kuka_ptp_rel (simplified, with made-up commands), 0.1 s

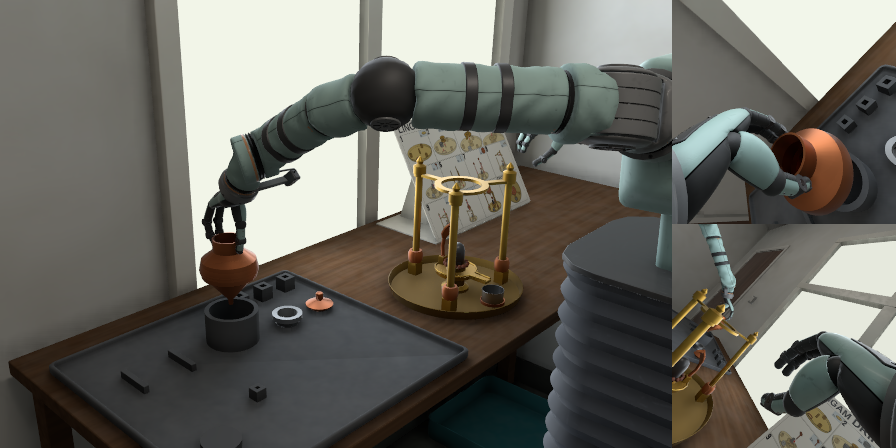R joints 6 63 -15 106 -51 39 95, 441 -249 242, 34 61 -72, 47 55 69, 33, tips 13 17 104, 20 61 105, 5 62 105. L joints 83 69 -110 65 117 -27 15, 606 453 195, 0 0 -100, -100 0 0, 47, tips 13 -8 105, 20 -68 105, 5 -68 105. Torso joints 327. Base. Camera -377 1195 698, 65 -67 -36, -72 -70 0

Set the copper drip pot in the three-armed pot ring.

R: GRIP(32.9)
L: PTP_REL {A1 0.36, A2 0.24, A3 0.10, A4 0.16, A5 0.08, A6 -0.50, A7 0.13}
L: GRIP(32.2)
